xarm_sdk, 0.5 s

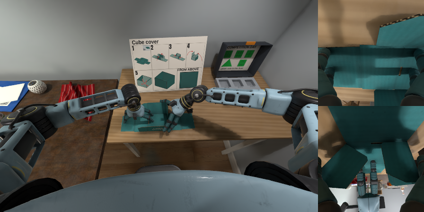R 400 -52 43, -5 65 -76, -100 -1 6, 112, tips 19 -85 120, 19 80 123, -19 87 119, -19 -88 117. L 411 90 8, 1 1 -100, -2 -100 -1, 112, tips 19 76 124, 19 -74 126, -19 -75 126, -19 77 124. Base. Head -4 58. Camera 121 -6 597, 53 -4 -85, -7 -100 0
right.set_servo_cartesian([399.7, -52.5, 42.7, 175.3, 40.7, -92.4])
right.set_gripper_position(850)
right.move_thumb(19.0, -85.2, 120.3)
right.move_index(18.6, 80.4, 122.9)
right.move_middle(-18.6, 87.4, 118.8)
right.move_ring(-18.6, -88.2, 117.4)
left.set_servo_cartesian([411.5, 89.7, 7.8, -179.1, -0.5, -1.2])
left.set_gripper_position(850)
left.move_thumb(18.9, 76.5, 124.3)
left.move_index(18.6, -73.9, 126.0)
left.move_middle(-18.6, -74.5, 125.8)
left.move_ring(-18.6, 77.4, 124.1)
base.move(0.0, 0.0, 0.0)
head.move(-4.0, 58.0)

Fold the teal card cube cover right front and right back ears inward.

right.set_servo_cartesian([385.8, -54.1, 48.4, 178.4, 41.8, -92.5])
right.move_thumb(18.8, -84.4, 120.9)
right.move_index(18.6, 79.9, 123.2)
right.move_middle(-18.6, 86.5, 119.5)
right.move_ring(-18.6, -81.1, 122.1)
left.set_servo_cartesian([410.3, 91.1, 2.2, -178.2, -0.2, -1.6])
left.move_thumb(19.0, 75.5, 124.7)
left.move_index(18.6, -74.4, 125.3)
left.move_middle(-18.6, -75.0, 124.8)
left.move_ring(-18.6, 74.3, 125.4)
base.move(0.1, 0.0, 0.0)
head.move(-3.9, 57.9)
